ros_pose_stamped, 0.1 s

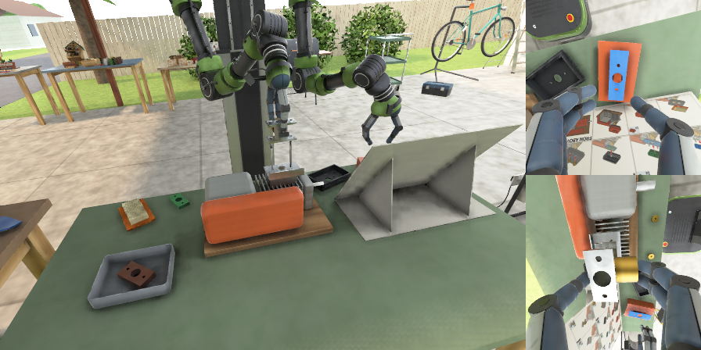R 566 11 292, 9 0 -100, -100 -3 -9, 60, tips 0 -38 145, 12 39 147, -12 39 147. L 477 383 151, 0 -1 -100, 27 96 -1, 48, tips 0 33 145, 12 -32 146, -12 -32 147. Base. Camera 1223 -143 532, -85 13 -52, 18 98 -6
right_pose: {position: {x: 0.5660, y: 0.0111, z: 0.2917}, orientation: {x: -0.716, y: 0.697, z: -0.033, w: 0.031}}
right_gripper: {position: 0.0605}
right_thumb: {thumb_x: 0.0000, thumb_y: -0.0382, thumb_z: 0.1451}
right_index: {index_x: 0.0115, index_y: 0.0393, index_z: 0.1467}
right_middle: {middle_x: -0.0115, middle_y: 0.0394, middle_z: 0.1469}
left_pose: {position: {x: 0.4772, y: 0.3834, z: 0.1510}, orientation: {x: 0.136, y: 0.991, z: -0.006, w: 0.001}}
left_gripper: {position: 0.0478}
left_thumb: {thumb_x: 0.0000, thumb_y: 0.0329, thumb_z: 0.1454}
left_index: {index_x: 0.0115, index_y: -0.0321, index_z: 0.1465}
left_middle: {middle_x: -0.0115, middle_y: -0.0319, middle_z: 0.1468}
base: {forward: 0.0000, left: 0.0000, turn_left: 0.000}

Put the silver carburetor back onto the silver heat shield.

right_pose: {position: {x: 0.5659, y: 0.0113, z: 0.2923}, orientation: {x: -0.716, y: 0.697, z: -0.032, w: 0.031}}
right_gripper: {position: 0.0455}
right_thumb: {thumb_x: 0.0000, thumb_y: -0.0254, thumb_z: 0.1433}
right_index: {index_x: 0.0115, index_y: 0.0282, index_z: 0.1454}
right_middle: {middle_x: -0.0115, middle_y: 0.0284, middle_z: 0.1457}
left_pose: {position: {x: 0.4730, y: 0.3929, z: 0.1061}, orientation: {x: 0.120, y: 0.993, z: -0.003, w: 0.001}}
left_gripper: {position: 0.0476}
left_thumb: {thumb_x: 0.0000, thumb_y: 0.0329, thumb_z: 0.1453}
left_index: {index_x: 0.0115, index_y: -0.0322, index_z: 0.1464}
left_middle: {middle_x: -0.0115, middle_y: -0.0320, middle_z: 0.1468}
